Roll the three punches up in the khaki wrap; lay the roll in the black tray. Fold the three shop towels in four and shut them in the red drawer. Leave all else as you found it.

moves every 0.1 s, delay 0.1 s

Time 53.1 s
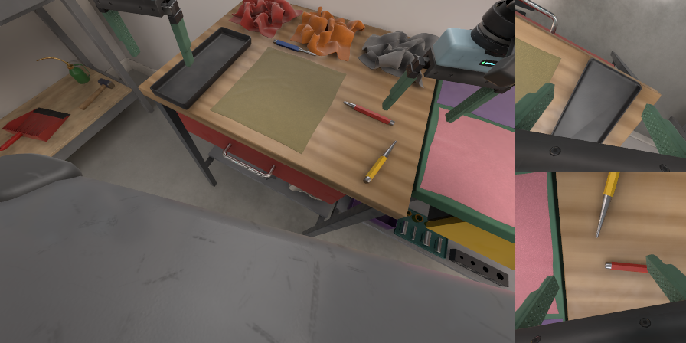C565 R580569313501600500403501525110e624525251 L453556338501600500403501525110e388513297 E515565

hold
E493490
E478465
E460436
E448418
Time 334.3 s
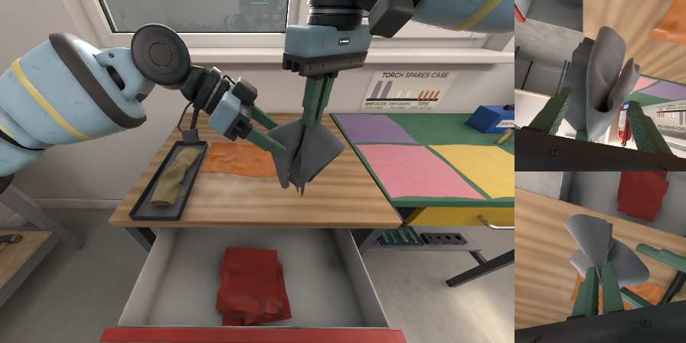C542 R524537320500600500412500452007e586506282 L513545321581559499501500600069e404536286 E500542

hold
L500500500500500499487
hold
hold
hold
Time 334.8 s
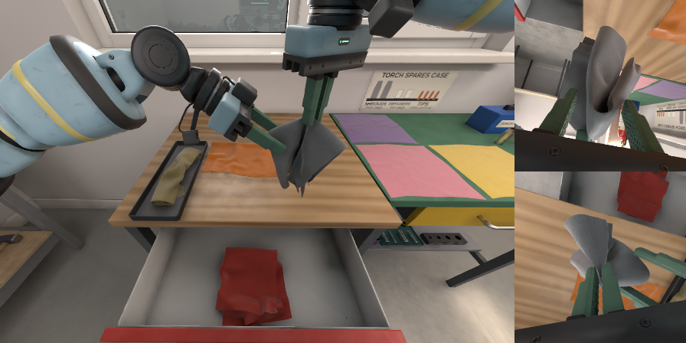C542 R524537320500600500412500452007e586506282 L513545321581558499501500600056e404536285 E500542

L500500500500500500489
hold
hold
hold
L500500499500500500489
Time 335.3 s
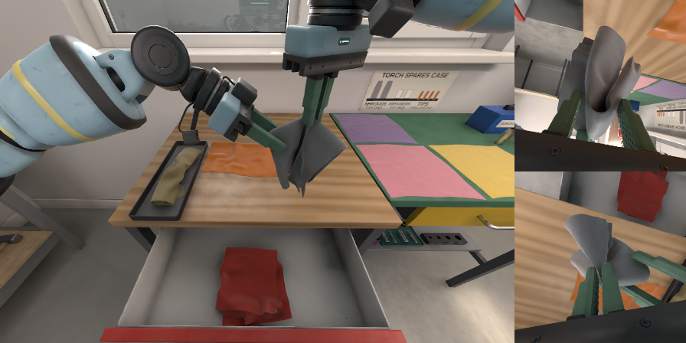C542 R524537320500600500412500452007e586506282 L513545321581558499501500600045e404536285 E500542

hold
hold
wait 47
L500500500500500500490
hold
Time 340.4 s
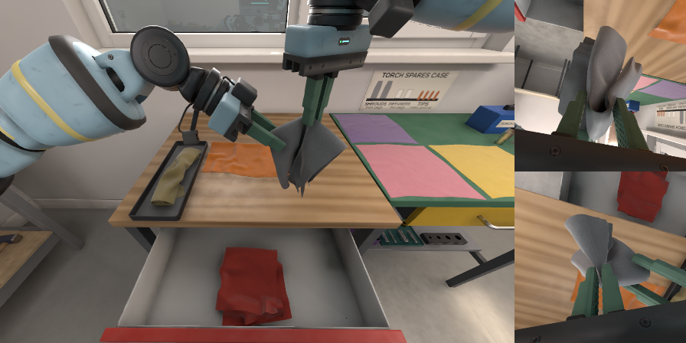C542 R524537320500600500412500452007e586506282 L513545321581558499501500600034e403536285 E500542

hold
L500500500500500500497
hold
hold
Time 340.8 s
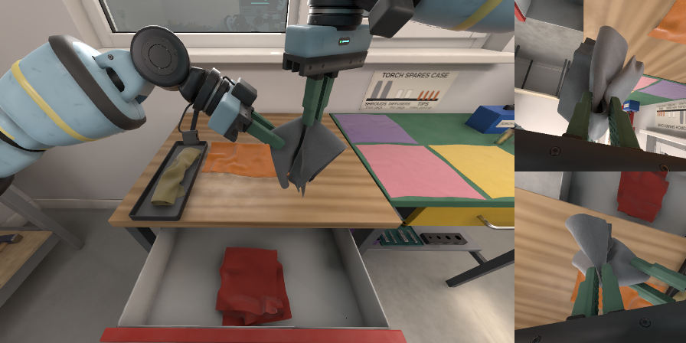C542 R524537320500600500412500452007e586506282 L513545321581558499501500600021e403536285 E500542

L500500500500500500490
hold
hold
hold
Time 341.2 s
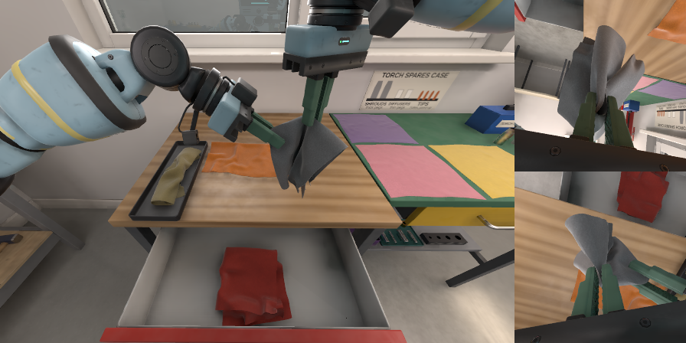C542 R524537320500600500412500452007e586506282 L513545321581558499501500600012e403536285 E500542

L500500500500500500494
L500500500500500500494
L500500500500500500495
L500500500500500500495
L500500500500500500495
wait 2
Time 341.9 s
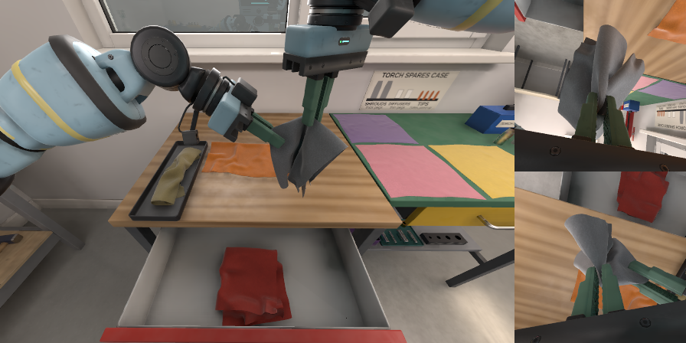C542 R524537320500600500412500452007e586506282 L513545321581558499501500600009e403536285 E500542

hold
R500500500500500500504
hold
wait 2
R500499500500500500514
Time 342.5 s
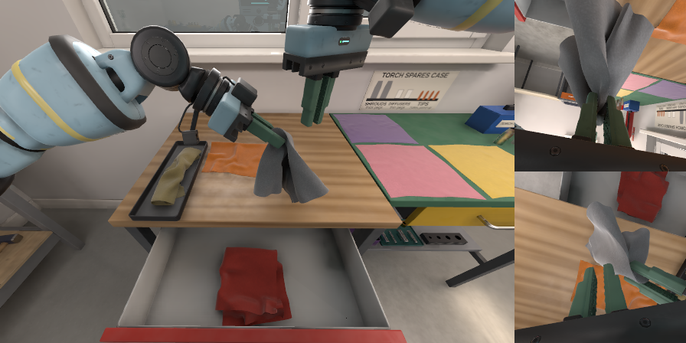C542 R524537320500600500412500452011e586506282 L513545321581559499501500600009e403536285 E500542

hold
hold
hold
R500499500500500500511
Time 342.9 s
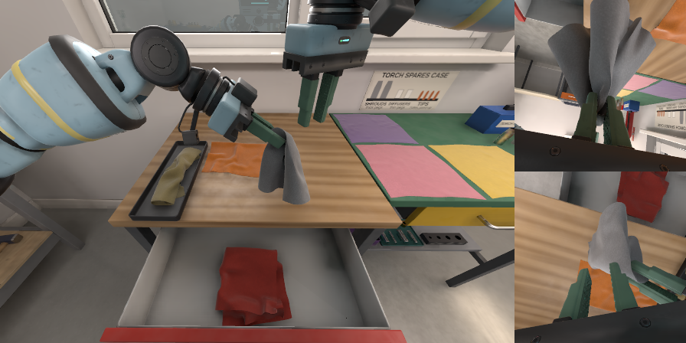C542 R524537320500600500412500452025e586506282 L513545321581559499501500600009e403536285 E500542

hold
R502497500500499502507
R505495500500497504500
R510493500501494507504 L500499500500500501500
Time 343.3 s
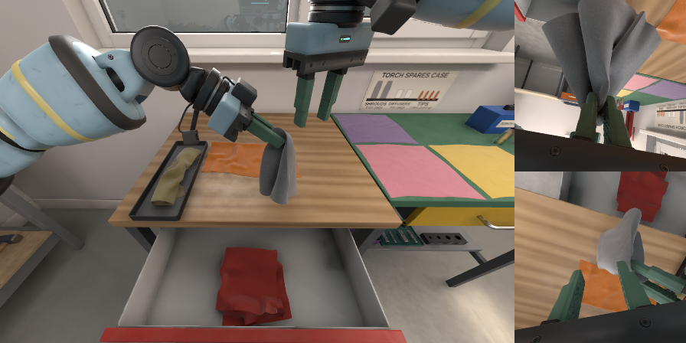C542 R525536320498600500413498451042e588506281 L513545321581558499501500600009e404536285 E500542

R515492500501490510500 L500498500500500503500
R519492499501488512504 L500497500500500505500
R519493499502488513500 L500496500500500507500
R518495500503488513500 L499494500501500509500e509479501
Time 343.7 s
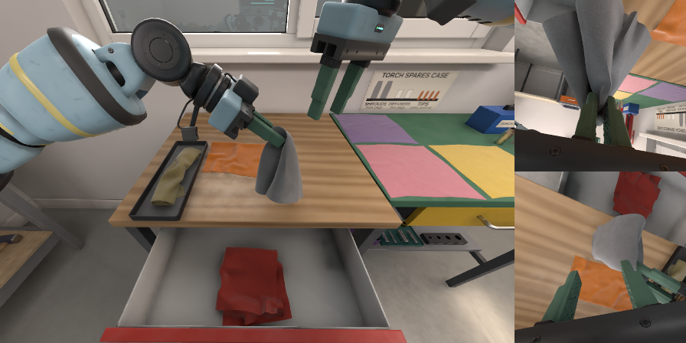C542 R531532320483599500422487438050e599511279 L513544321578563499501500600009e406533286 E500542

R517499500503488512500e527514490 L499493500500499511500
R516502500504488512505e526515490 L499492499500499513500
R516503500505487512500e525518490 L499492500500500514500
R517505500505487512500e524521490 L499492500500500513500
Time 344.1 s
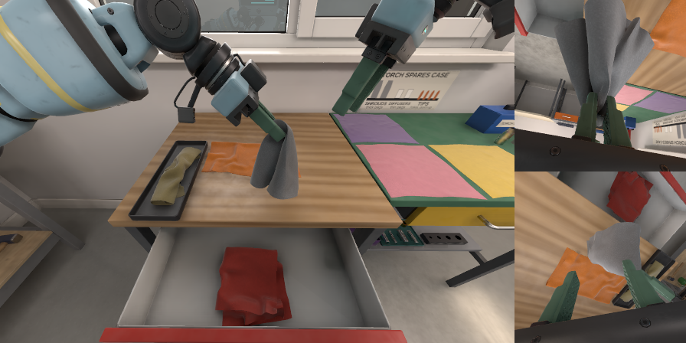C542 R539532320464593501439477424055e611517275 L512541320566575500500500600009e412522286 E500542

R516505500506487513500e523520489 L499493500500500512500
R515506500507487513504 L499493500500500512500
R515506500508488512500 L499494500500500512500
R514506500508488511500 L500494500500500512500
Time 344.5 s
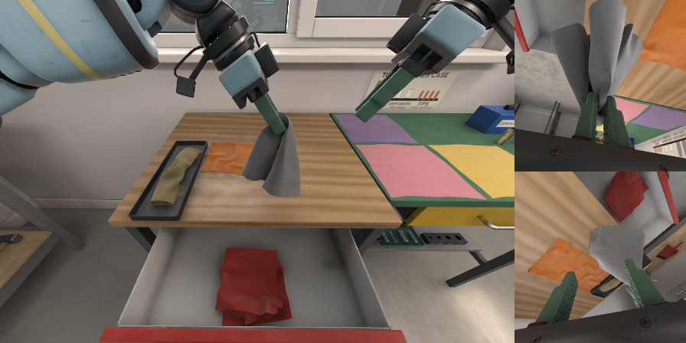C542 R546534320447585500460476412059e621527269 L512538321551586500500500600009e420514286 E500542

R513506500508489511500 L500493500500500512500
R511507501508490511500 L499493500500500513500
R510507500508491511500 L499493500500500513500
R509508500508491511500 L500493500501500513500
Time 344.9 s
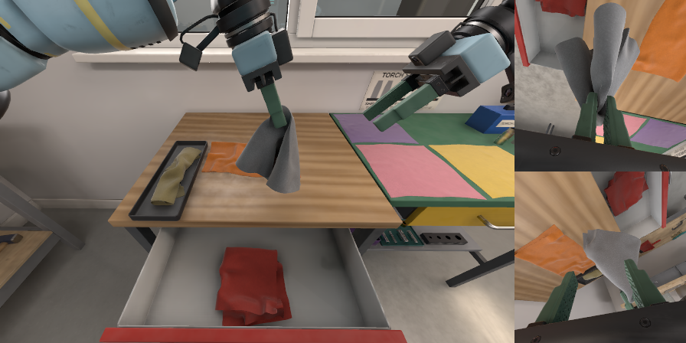C542 R551537320434575500479482404059e627535264 L512535321533594499500500600009e430508285 E500542

R509508500509492511500 L500494500501500512500
R509509500509492511500 L500495500500500512500
R508508500508493510500 L500495500500500511500
R506507501507494508500 L500495500500500509500
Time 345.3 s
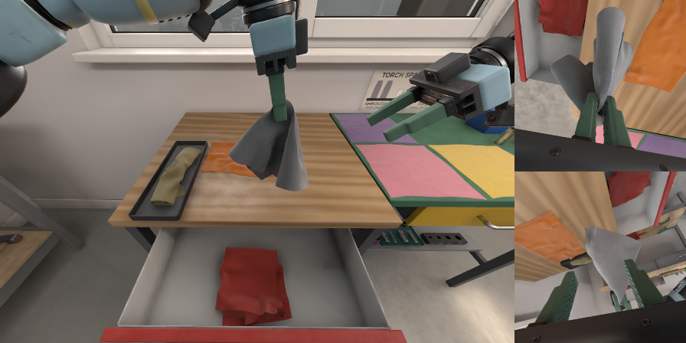C542 R555541320422563500494492400059e631542259 L512533321516599500500500600009e441503283 E500542

R505506500506496506500 L499496500500500507500
R503504500504498504500 L499498500500500504500
R501502500502499502500e503499496
R500500500 Le501496498
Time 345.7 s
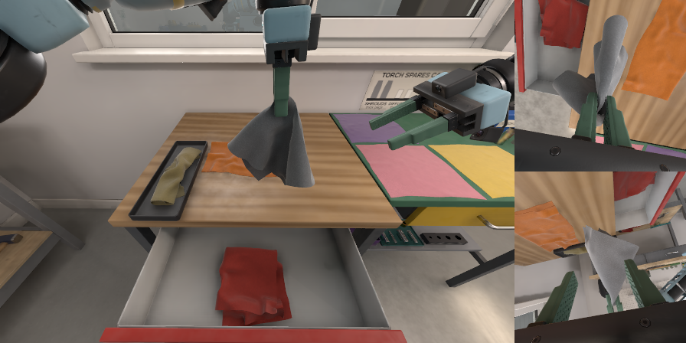C542 R557543320417556501499500400059e633544257 L511532321507600500500500600009e445502282 E500542

hold
hold
hold
hold
